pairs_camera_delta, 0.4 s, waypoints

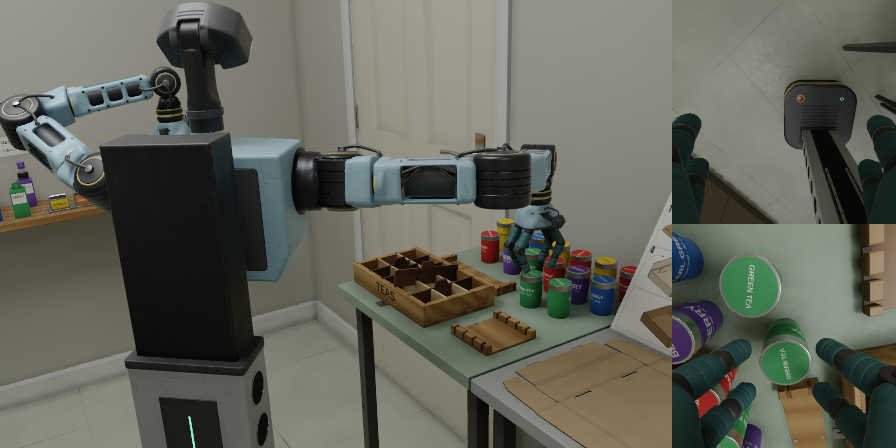R 424 80 1408, 6 95 32, -95 15 -26, 44, tips 18 -30 131, 19 30 131, -19 30 131, -19 -30 131. L -368 -110 1546, 7 95 31, 97 1 -23, 112, tips 19 66 131, 19 -66 131, -19 -66 131, -19 66 131. Base. Camera 649, -7 -95 -31

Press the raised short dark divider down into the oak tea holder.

R: position x=+2 y=+1 z=+0 rotation rx=+0.0 ry=+0.0 rz=+0.1 grip=+1 thumb thumb_x=+0 thumb_y=+0 thumb_z=+0 index index_x=+0 index_y=+0 index_z=+0 middle middle_x=+0 middle_y=-1 middle_z=+0 ring ring_x=+0 ring_y=+0 ring_z=+0 | L: position x=+2 y=+0 z=-1 | base forward=-47 left=-101 turn_left=+6.3
